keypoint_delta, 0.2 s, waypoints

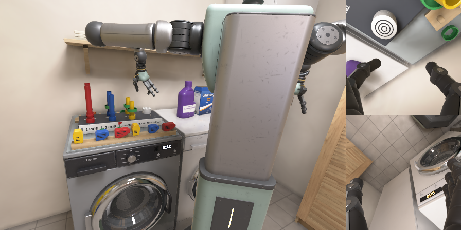R 641 198 849, 0 100 0, -99 0 15, 126, tips 0 -75 145, 23 74 147, 0 74 147, -23 74 147. L -192 192 1110, 2 94 33, -92 -12 38, 71, tips 0 46 145, 23 -100 132, 0 -43 147, -23 -101 130. Base. Camera 409, 2 30 95, 100 -6 0

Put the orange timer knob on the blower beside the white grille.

R500500500 L463482497506478540490505504t500500500i500498497m500500500r500499499 B500500500
